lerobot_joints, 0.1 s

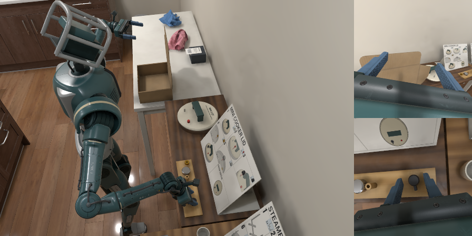R joints -47 58 31 116 55 -54 -167, 341 -480 64, 47 -3 -88, -6 -100 0, 47. L joints -15 42 63 117 115 -73 134, 359 436 398, 82 -57 -7, -57 -81 -13, 110. Torso joints 502. Base. Camera 132 -1039 1196, 19 67 -72, 94 -33 -5
{"right_j1.pos": -47.0, "right_j2.pos": 57.7, "right_j3.pos": 30.8, "right_j4.pos": 116.4, "right_j5.pos": 55.2, "right_j6.pos": -54.5, "right_j7.pos": -166.5, "right_grip.pos": 43, "left_j1.pos": -15.4, "left_j2.pos": 41.6, "left_j3.pos": 63.0, "left_j4.pos": 117.1, "left_j5.pos": 114.6, "left_j6.pos": -72.9, "left_j7.pos": 134.3, "left_grip.pos": 100, "t1.pos": 502.1, "forward.pos": 0.0, "left.pos": 0.0, "turn_left.pos": 0.0}

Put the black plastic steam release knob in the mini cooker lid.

{"right_j1.pos": -46.3, "right_j2.pos": 58.1, "right_j3.pos": 29.7, "right_j4.pos": 115.8, "right_j5.pos": 55.0, "right_j6.pos": -54.0, "right_j7.pos": -166.3, "right_grip.pos": 43, "left_j1.pos": -15.4, "left_j2.pos": 41.6, "left_j3.pos": 63.0, "left_j4.pos": 117.1, "left_j5.pos": 114.6, "left_j6.pos": -72.9, "left_j7.pos": 134.4, "left_grip.pos": 100, "t1.pos": 502.1, "forward.pos": -0.1, "left.pos": -0.1, "turn_left.pos": 0.0}
